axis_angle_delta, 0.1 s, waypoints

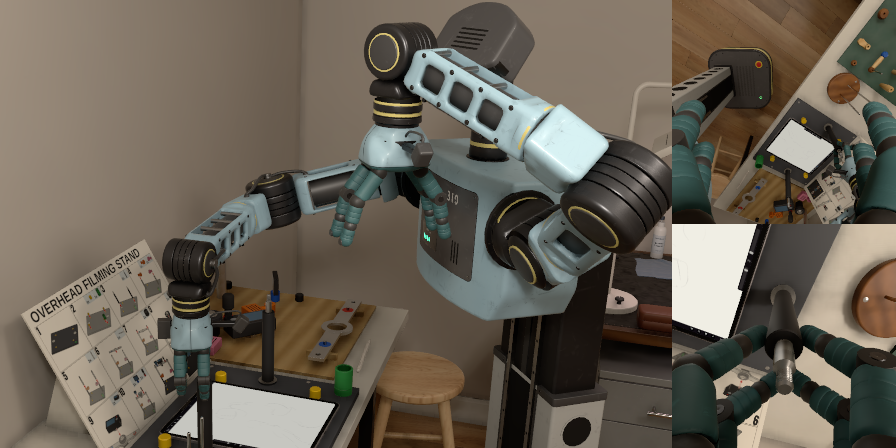R 522 -57 161, -1 1 -100, 18 98 1, 19, tips 19 -17 130, 19 17 130, -19 6 126, -19 -5 126. L 311 236 512, 0 0 -100, 100 0 0, 112, tips 19 66 131, 19 -66 131, -19 -66 131, -19 66 131. Base. Camera 695 1155 820, -31 -91 -29, -95 31 4

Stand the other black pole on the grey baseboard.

right position: 0.0 0.8 -0.3; rotation: -0.01 -0.01 1.00 27.3; gripper: 3.0; thumb: 0.0 -0.7 0.0; index: 0.0 0.8 0.0; middle: 0.0 0.9 0.1; ring: 0.0 -1.1 0.1
left position: 0.1 0.0 0.0; rotation: 0.13 -0.03 -0.99 0.5
base: 0.0 0.1 0.0
